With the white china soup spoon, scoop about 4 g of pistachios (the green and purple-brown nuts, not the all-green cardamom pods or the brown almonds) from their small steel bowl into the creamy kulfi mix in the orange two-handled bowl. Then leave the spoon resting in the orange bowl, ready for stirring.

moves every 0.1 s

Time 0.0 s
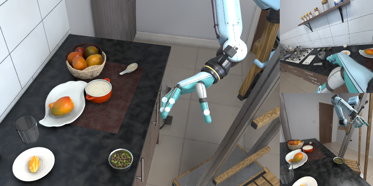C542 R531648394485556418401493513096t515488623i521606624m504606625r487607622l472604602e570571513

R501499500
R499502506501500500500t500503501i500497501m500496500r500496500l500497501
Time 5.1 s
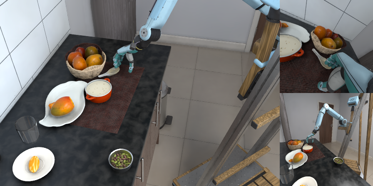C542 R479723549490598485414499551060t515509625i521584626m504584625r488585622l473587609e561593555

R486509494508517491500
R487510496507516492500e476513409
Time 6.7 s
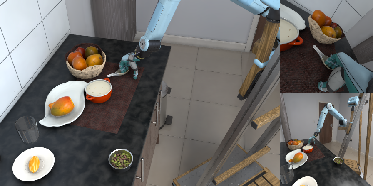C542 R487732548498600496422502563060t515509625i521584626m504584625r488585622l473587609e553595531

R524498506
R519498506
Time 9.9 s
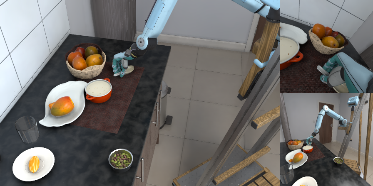C542 R473730548482597483419495558013t515530625i521558626m504559626r488559622l472559609e555601551

Rt500501500i500498500m500495500r500495500l500495500
Ri500499499m500495500r500494500l500495500
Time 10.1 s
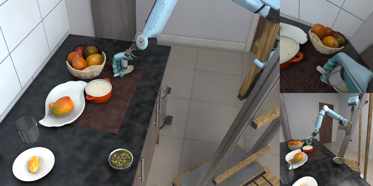C542 R473730548482597483419495558012t515530625i521557627m504556626r488557622l472556609e555601551

Rm500494500r500500499
Rt500507499i500495499m500500499r500499500l500496500
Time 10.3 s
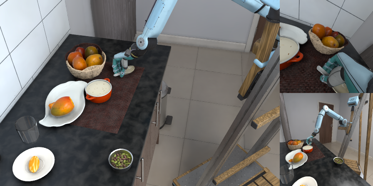C542 R473730548482597483419495558012t515529625i521557626m504554626r488555621l472553609e555601551

Rt500512497i500493498m500500499r500499499
Rt500516495i499491497m500499498r500499500
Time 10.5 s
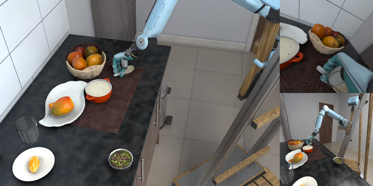C542 R473730548482597483419495558010t515531625i521556626m504555625r487555622l472551609e555601551

Ri499491497m500497498r500498499
hold
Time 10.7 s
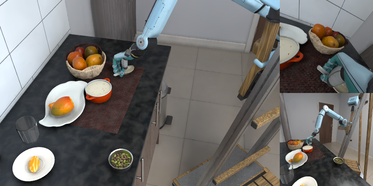C542 R473730548482597483419495558009t515532625i521556626m504555625r487556622l472551609e555601551

Rt501514496
hold
hold
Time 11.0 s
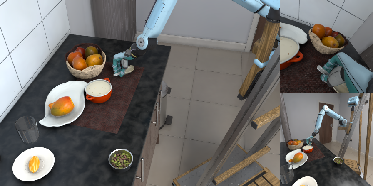C542 R473730548482597483419495558009t515532625i521556626m504555625r487555622l472551609e555601551

R501493499
R501486499
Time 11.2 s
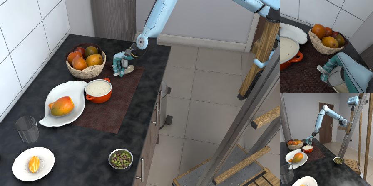C542 R473729547482597483419495558009t515532625i521556626m504555625r487555622l472551609e555600551

R501477498
R501471496500500501500
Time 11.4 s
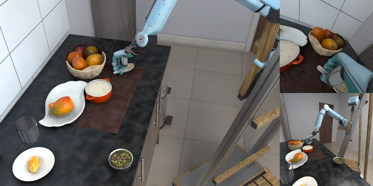C542 R473725547482597483419495558009t515532625i521556626m504555625r487555622l472551609e556597550

R502467493499499501500
R502466488499499502500
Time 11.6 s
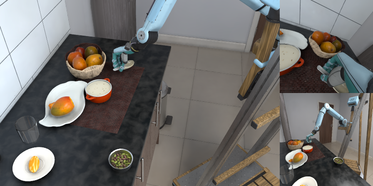C542 R473719546481597483418494557009t515532625i521556626m504555625r487555622l472551609e558593549

R501468480498498503500
R502472471498498505500
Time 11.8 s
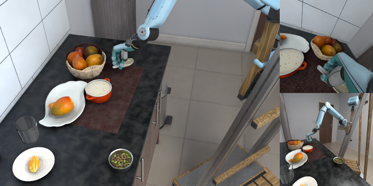C542 R473714542479596481418493557009t515532625i521556626m504555625r487555622l472551609e560589547

R502479461497497506500
R503485452496497508500
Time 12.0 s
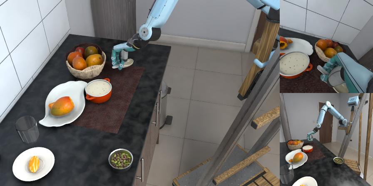C542 R473710535476595479417491555009t515532625i521556626m504555625r487555622l472551609e562586546

R503490445495496508500
R504491441494496509500t500513496m500497499r501497499
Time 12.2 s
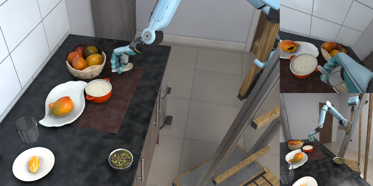C542 R473709525471593476417488554009t515532625i521556626m504555625r487555622l472551609e562586546

R504490438493495509500
R504489436492495509500e494509499
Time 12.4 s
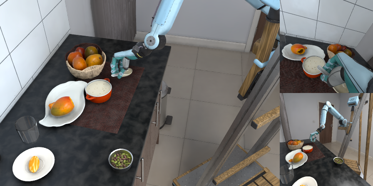C542 R474707514467590471416485552009t515531625i521556626m504555625r488555622l472551609e561587545

R504488434491494509500e492511497
R504488434491494509500
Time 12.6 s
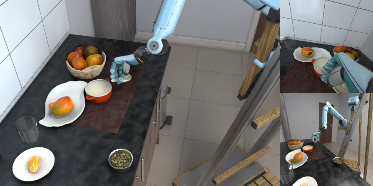C542 R474705502463586466415483550009t515531625i521556626m504555625r488555622l472551609e560589544

R505488434491494509500
R505489434491495508500
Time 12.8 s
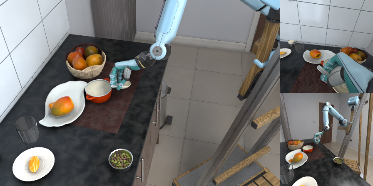C542 R474703490460582460414481548009t515531625i521556626m504555625r488555622l472551609e558590542

R505489434490495508500
R505491433490494507500
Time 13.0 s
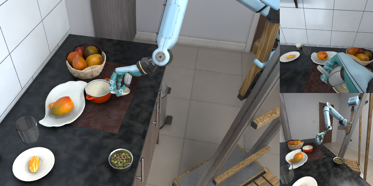C542 R475701478457578454414480546009t515531625i521556626m504555625r488555622l472551609e556593539

R505491434489494507500
R504492434489494507500
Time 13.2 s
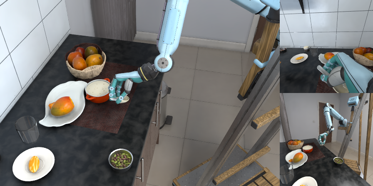C542 R475699465456573447413479544009t515531625i521556626m504555625r488555622l472551609e553596536

R504492434489494506500
R504493434488494505500
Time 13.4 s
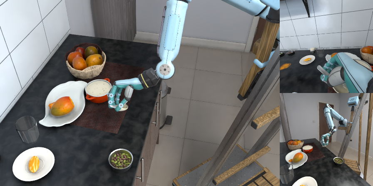C542 R475698453456568441412479542009t515531625i521556626m504555625r488555622l472551609e550600533

R504495434488494505500
R504497435487494505500
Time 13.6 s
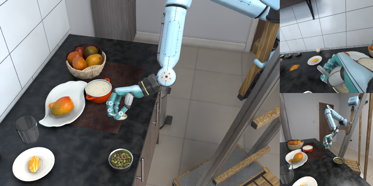C542 R475697441456562435411479541009t515531625i521556626m504555625r488555622l472551609e548604529

R503500436487494504500
R502502440488495503500
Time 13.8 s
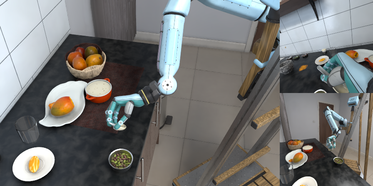C542 R475697430457555429410480539009t515531625i521556626m504555625r488555622l472551609e545610524

R502505444488495503500
R502508448489495502500
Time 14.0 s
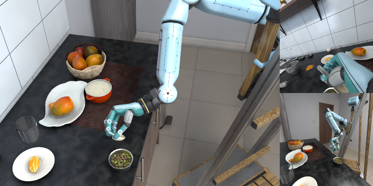C542 R476698419458549424409482538009t515531625i521556626m504555625r488555622l472551609e543617520

R501510454490496501500
R501510460491497501500
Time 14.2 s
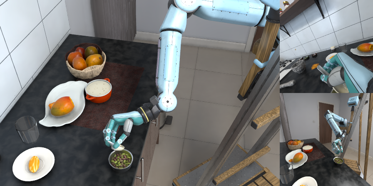C542 R475700411460544420408483536009t515531625i521556626m504555625r488555622l472551609e541623515

R501508470493498501500
R501506479495498501500
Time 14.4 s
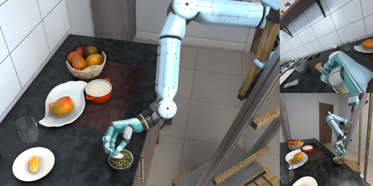C542 R475701406461541417408484536009t515531625i521556626m504555625r488555622l472551609e540628512

R501503489
Rt499513497
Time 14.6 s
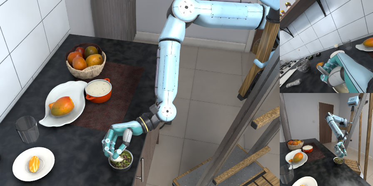C542 R475702404462539417408485535009t515531625i521556626m504555625r488555622l472551609e540630511

hold
hold
